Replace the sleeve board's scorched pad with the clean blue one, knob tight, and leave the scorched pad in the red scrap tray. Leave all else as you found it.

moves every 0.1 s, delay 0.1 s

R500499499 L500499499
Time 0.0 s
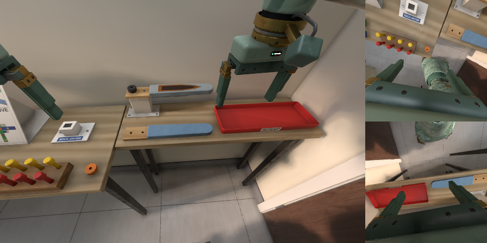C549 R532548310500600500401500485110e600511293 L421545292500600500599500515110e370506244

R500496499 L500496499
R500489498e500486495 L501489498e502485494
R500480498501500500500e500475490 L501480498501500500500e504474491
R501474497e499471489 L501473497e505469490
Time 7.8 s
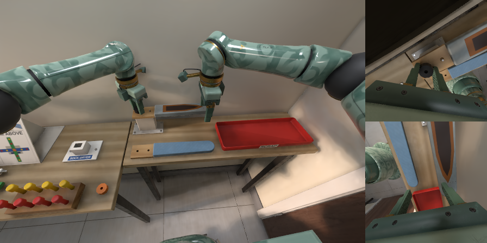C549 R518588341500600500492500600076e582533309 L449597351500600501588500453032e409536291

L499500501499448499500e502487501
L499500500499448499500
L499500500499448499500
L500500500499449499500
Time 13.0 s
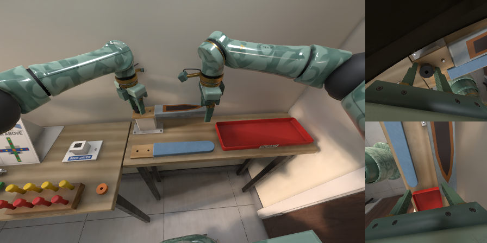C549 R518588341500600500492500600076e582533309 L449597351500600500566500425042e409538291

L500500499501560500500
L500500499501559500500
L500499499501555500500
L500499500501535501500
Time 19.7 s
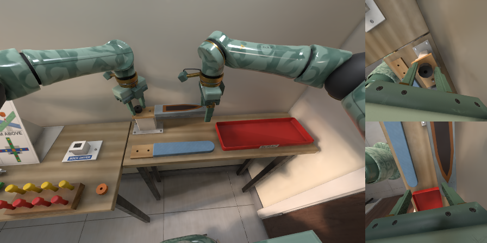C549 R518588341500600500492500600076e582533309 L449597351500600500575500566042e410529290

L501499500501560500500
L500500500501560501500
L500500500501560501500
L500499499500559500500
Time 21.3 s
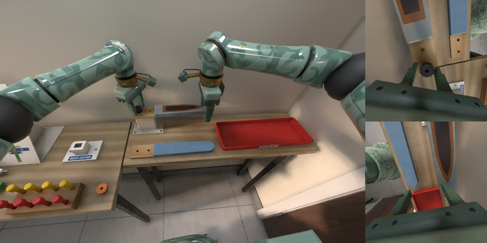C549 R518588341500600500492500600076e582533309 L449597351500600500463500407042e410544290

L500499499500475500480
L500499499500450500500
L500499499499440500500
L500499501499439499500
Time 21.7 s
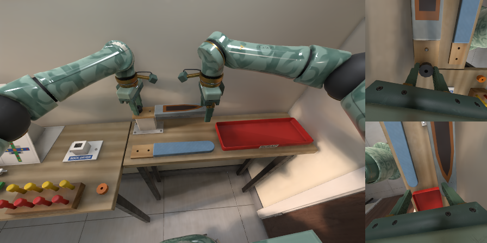C549 R518588341500600500492500600076e582533309 L449597351500600500509500400033e409541291

L500500501500440499500
L500500501499440500500
L500500501499439500500e501485500
L500500501500439499500
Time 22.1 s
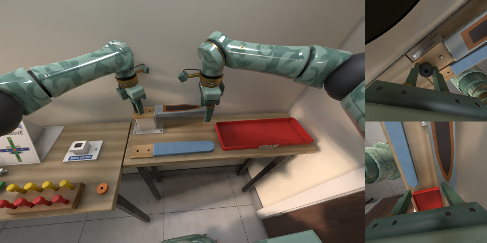C549 R518588341500600500492500600076e582533309 L449597351499600500584500446033e409536291

L500500501500440499500
L500500501499441499500
L500500501499441499500
L500500501500439499500
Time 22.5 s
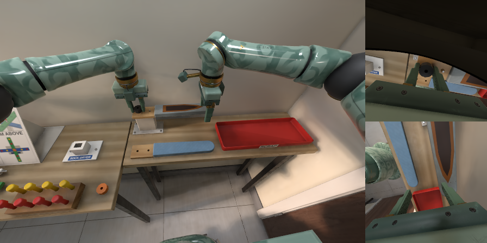C549 R518588341500600500492500600076e582533309 L449597351500600500595501531033e410531291

L500500501500439500500
L500500501500444500500
L499500501500465500500
L499500501500491500510e501494499
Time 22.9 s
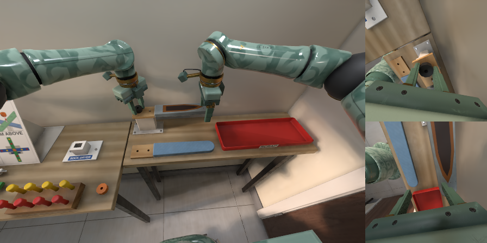C549 R518588341500600500492500600076e582533309 L449596351500600500541500591033e411527291

L499500501500523500500
L500500501501548500500
L500500501501559500500
L500500501501560500500
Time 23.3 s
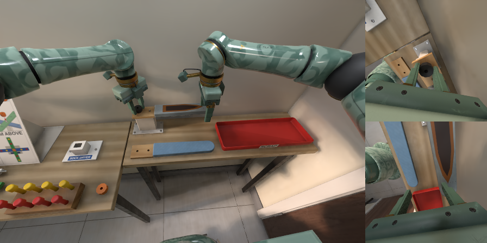C549 R518588341500600500492500600076e582533309 L449596350500600500574500567033e410529291

L500500501501561500500
L500500500501561500500
L500499499501560500500
L500499499500560500500e500509500
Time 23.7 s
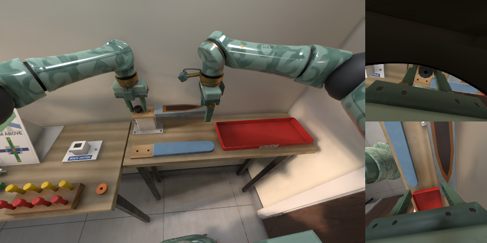C549 R518588341500600500492500600076e582533309 L449596351500600500598500483043e409535290

L500499500500559500500
L500500500501560500500
L500500499501560501500
L500500499501560501500
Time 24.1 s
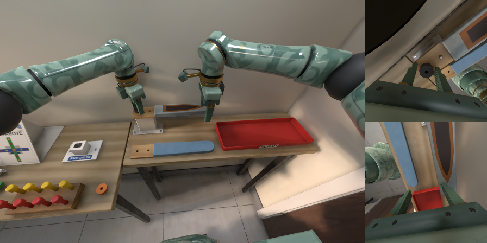C549 R518588341500600500492500600076e582533309 L449596351500600500548500412043e409540290

L500499500501559500500
L500499500501555500500
L500500499501535500500
L500500499500509500479
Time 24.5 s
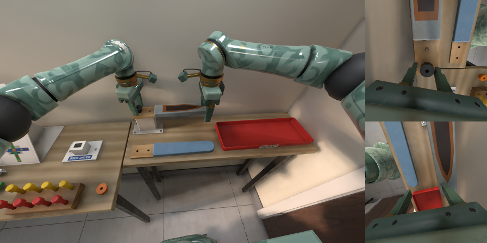C549 R518588341500600500492500600076e582533309 L449596351500600500468500405043e410544290

L500499499500477500500
L500499500500452500500
L501499501499442500500e500485501
L501499501500439500500
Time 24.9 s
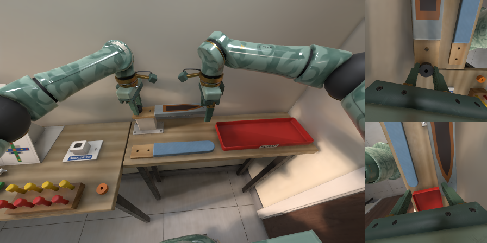C549 R518588341500600500492500600076e582533309 L449597350500600500509500400033e409541290

L500499501499439500500
L500499501499439500500
L500499501500439499500
L500499502500439499500
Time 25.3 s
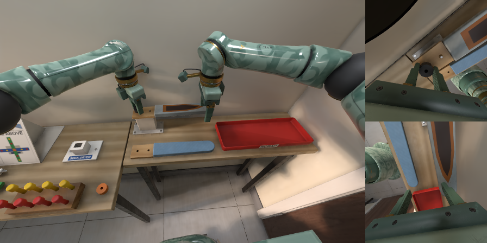C549 R518588341500600500492500600076e582533309 L449596350499600500584500445033e409536291

L500499502499440499500
L500499502499439499500
L500499502500438499500
L500499502500439500500
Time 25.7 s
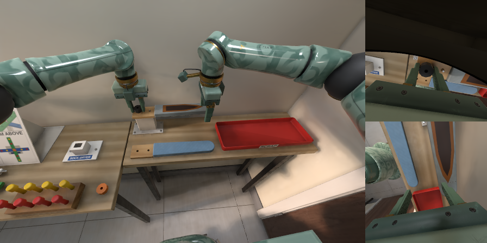C549 R518588341500600500492500600076e582533309 L449596350500600499595501531033e410531291

L500499502500439500500e505483500
L499499501500444500500
L499499501500464500500
L499500501500490500510
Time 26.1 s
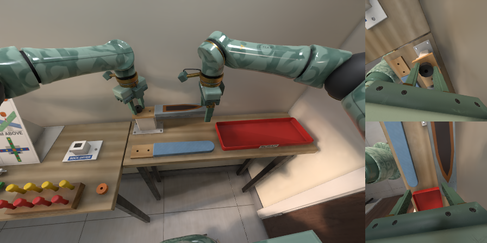C549 R518588341500600500492500600076e582533309 L449596350500600500542500591033e411526291

L499499501500522500509
L500500500500547500500
L500500500501558500500
L500499499501560500500
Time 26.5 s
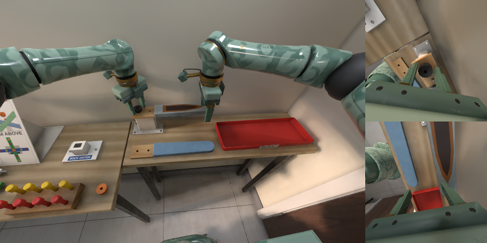C549 R518588341500600500492500600076e582533309 L449596351500600500575500566042e410530291

L500499499501560500500
L500499500501559500500
L500500500501559500500e500509501
L500500499500560501500
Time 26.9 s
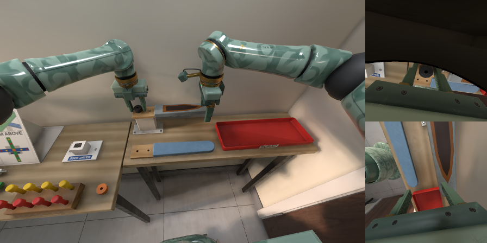C549 R518588341500600500492500600076e582533309 L449596351500600500599500483042e409535290

L500499499501560501500
L500499500501560500500
L499499500501560500500
L500500499501559501500
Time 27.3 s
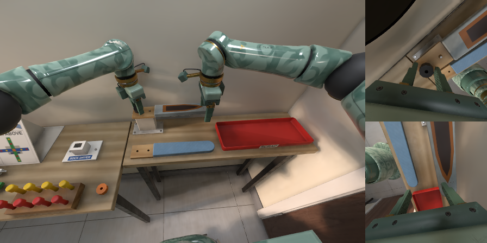C549 R518588341500600500492500600076e582533309 L449596351500600500548500412042e409540290

L500500499501560501500
L501499500501556500500
L500500500500535500500
L500500499
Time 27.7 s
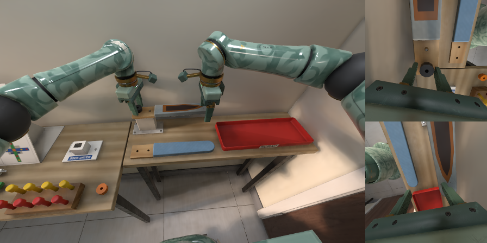C549 R518588341500600500492500600076e582533309 L449596351500600500468500405042e410544290

hold
L500499499501500500500
hold
hold
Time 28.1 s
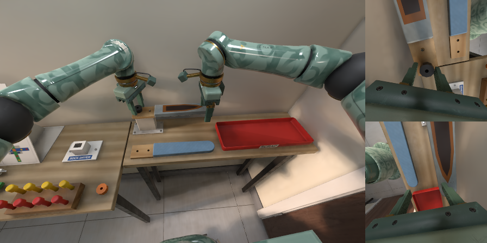C549 R518588341500600500492500600076e582533309 L449596351500600500463500407042e409544290

L500499500499475500480
L500499500499450500500
L501499501500441500500
L501499501499439500500e500485501
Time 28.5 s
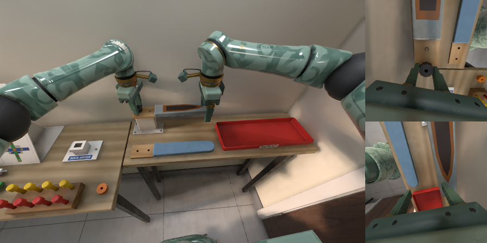C549 R518588341500600500492500600076e582533309 L449596351500600500510500400033e409541291

L501499501499439500500
L501499501500440500500
L501499502500440499500
L501499502500440499500
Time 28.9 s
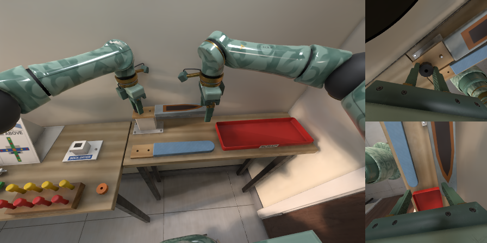C549 R518587341500600500492500600076e582533309 L449596350499600500583501445033e409536291

L501499502499439499500
L500499502499439499500
L500500502500439499500
L500500502500439499500
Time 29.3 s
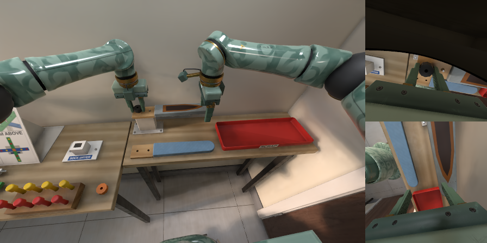C549 R518587341500600500492500600076e582533309 L449596350499600499595501531033e410531291

L500500502500440500500e504485499
L499500502500444500500
L499500502500464500500
L499500502501490500510
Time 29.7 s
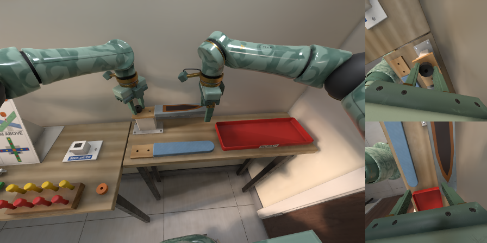C549 R518588341500600500492500600076e582533309 L450596351500600500541500591033e411526291

L499500502501522500509
L500500500500547500500
L500499499500558500500
L500499499501560500500
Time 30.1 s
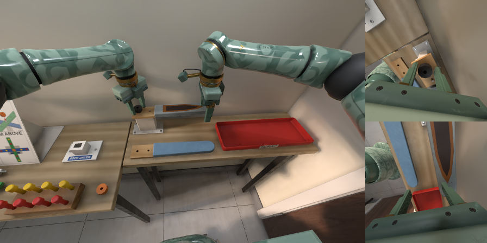C549 R518588341500600500492500600076e582533309 L449596351500600500575500567042e410530291

L500500499501560500500e498510500
L500499499501561501500
L500499500501560501500
L500500500501559500500
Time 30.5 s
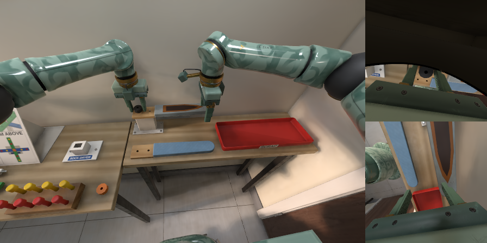C549 R518588341500600500492500600076e582533309 L449596351500600500599500483042e409535291

L500500500500560500500
L500499499500560500500
L500499499501560500500
L500499499501560500500
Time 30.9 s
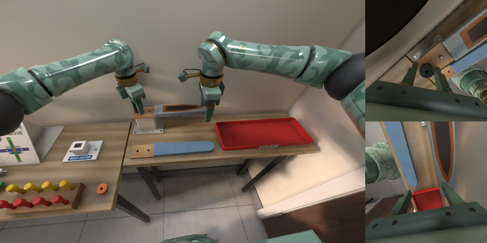C549 R518588341500600500492500600076e582533309 L449596351500600500548499412042e409541290

L500500500501559501500e501508500
L501500500501556501500
L500499500501535500500
L500499499500509500480
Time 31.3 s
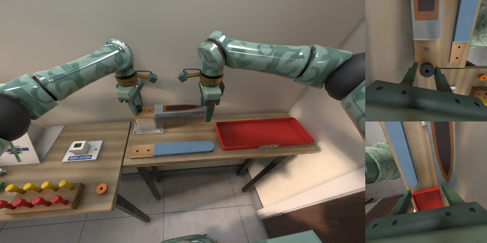C549 R518588341500600500492500600076e582533309 L449596351500600500468500405042e410543290

L500500499500477500500
L501500501500452500500
L501500501500441500500
L501500501500439500500
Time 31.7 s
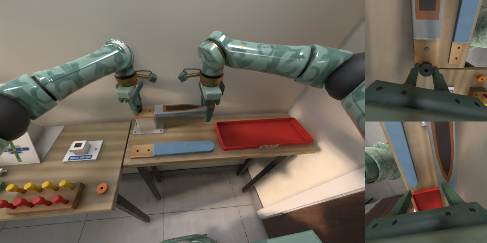C549 R518587341500600500492500600076e582533309 L449596351500600500508500400033e409541291

L501500501500438499500
L501500502500438499500
L501500502499439499500
L501500502499439499500
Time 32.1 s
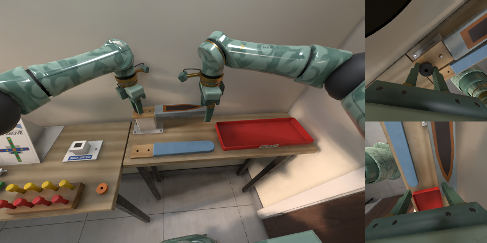C549 R518587341500600500492500600076e582533309 L449596350499600500583501445033e409536291

L501500502500438499500e503486502
L500500503500438499500
L500500503500439499500
L500500503500439499500
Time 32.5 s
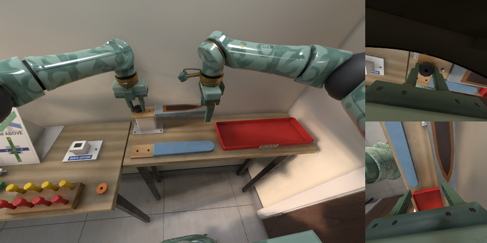C549 R518587341500600500492500600076e582533309 L449596350499600500595501531033e410531291

L499500503500438499500
L499500502500442500500
L499500502500463500500
L499500502501490500510e501496500
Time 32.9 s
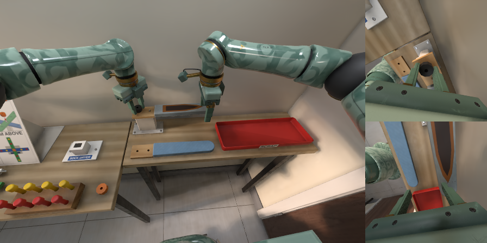C549 R518588341500600500492500600076e582533309 L450596350500600500542501591033e411527291

L498500502501521500509
L499500502501546500500
L500500500501558500500
L500499499501560500500
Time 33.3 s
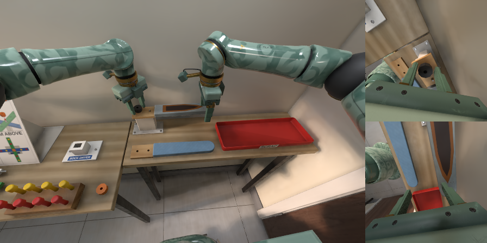C549 R518588341500600500492500600076e582533309 L449596351500600500575500566042e410530290

L500499499500560501500e499508499
L500500499500559501500
L500500499501560500500
L500500500501560500500
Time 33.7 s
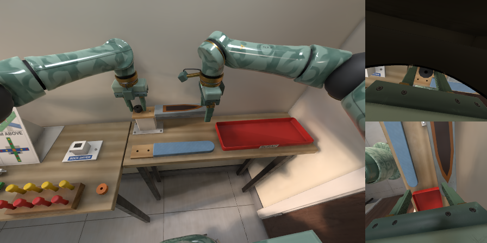C549 R518588341500600500492500600076e582533309 L449596351500600500599500483042e409535290

L500499500501560500500
L500499499501560500500
L500499499501560501500
L500500500501559501500
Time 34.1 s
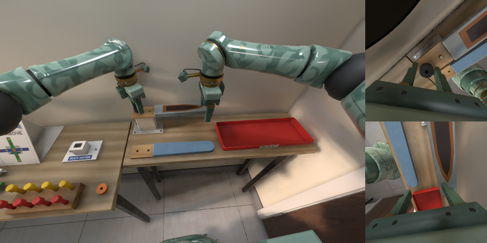C549 R518588341500600500492500600076e582533309 L449596351500600500548500412042e409540290

L500500500500559501500
L500500500500555500500
L501499499501535500500
L501499499501513500500
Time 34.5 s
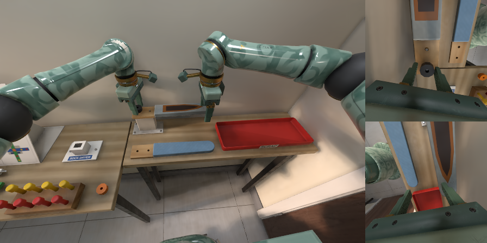C549 R518588341500600500492500600076e582533309 L449596351500600500468500405042e410544290

hold
hold
L500500500500474500480e499492501
L500500499499450500500
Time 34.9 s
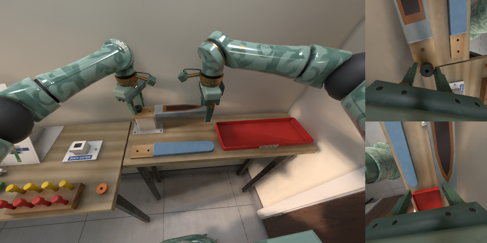C549 R518588341500600500492500600076e582533309 L449596351500600500468500405041e409543290

L501499501500441499500
L501499501500440499500
L501499501500439500500
L501499502499439499500
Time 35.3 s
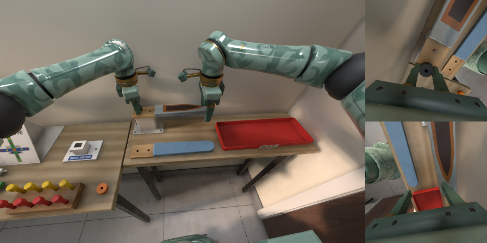C549 R518587341500600500492500600076e582533309 L449596350499600500551500414032e409538291

L501499502499439499500
L501500502500439499500
L501500502500440499500
L500500502500439499500
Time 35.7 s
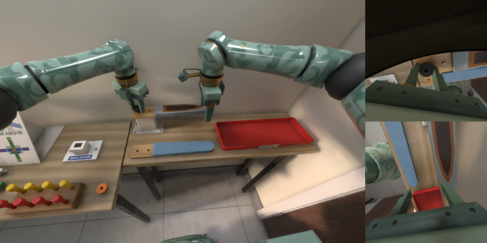C549 R518587341500600500492500600076e582533309 L449596350499600500599501487032e409534291

L500500502500439499500e503485500
L500500502500440499500
L500500502500439499500
L499500502500443499500
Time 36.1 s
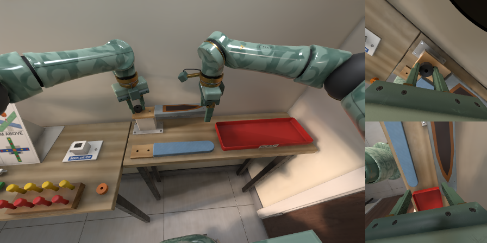C549 R518588341500600500492500600076e582533309 L449596351499600500572501569032e411528291

L499498502500465499500
L499497501501487500500
hold
hold
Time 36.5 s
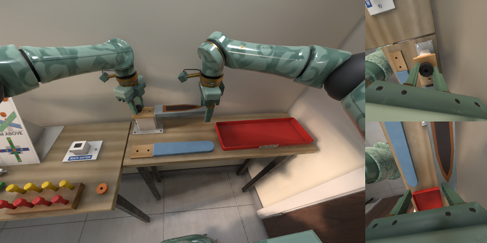C549 R518588341500600500492500600076e582533309 L450595351500600500536500593032e411526291

L499499501500500500500
hold
hold
L499493501
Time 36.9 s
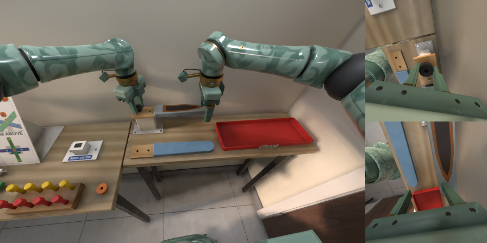C549 R518588341500600500492500600076e582533309 L450595351500600500536500593032e411526291

L498486501
L497477500
R498500500 L494473497
R489500502 L483474489
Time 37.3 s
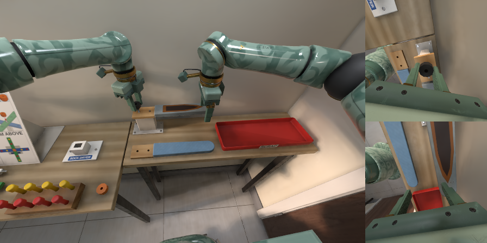C549 R518588341500600500492500600076e582533309 L449588351500600500536500593032e410521289

R478501504 L471477483
R463503507 L461481478
R453504510 L457484476
R449504511e449506507 L457485476
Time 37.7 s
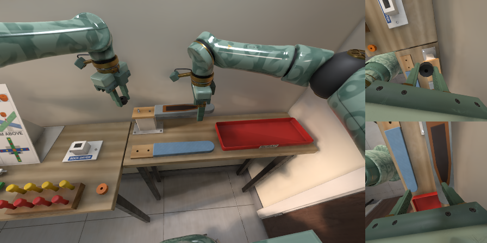C549 R506589344500600500492500600076e567534313 L436579343500600501536499593032e395516280

R449504511e447507503 L461486478
R449504511 L470490483
R450503510 L480494488
R460503508 L490497494
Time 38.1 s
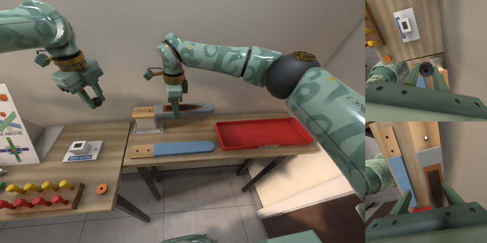C549 R484591349501600499492501600076e543535312 L421574335500600500536500593032e385514272

R473502506
R487500503 L501499499
R496499501
hold
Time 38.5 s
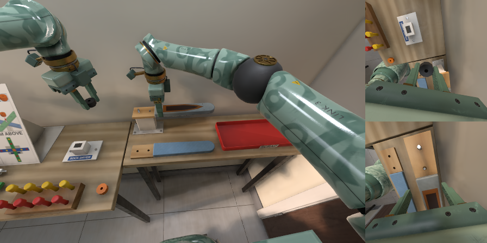C549 R474591351501600500492500600076e533535310 L419574334500600500536500593032e384514271

hold
R503505504500500501500
R506511507
R505515505
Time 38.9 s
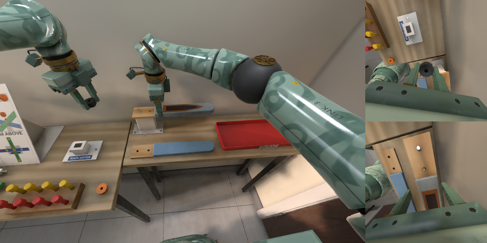C549 R475593353500600500492500600076e534537310 L419574334500600500536500593032e384514271

R502515501
R500510499
R500504499
hold
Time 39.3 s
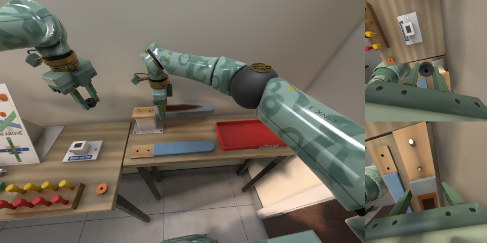C549 R476598353500600500492500600076e534540310 L419574334500600500536500593032e384514271

hold
R500499500500500500469
hold
hold
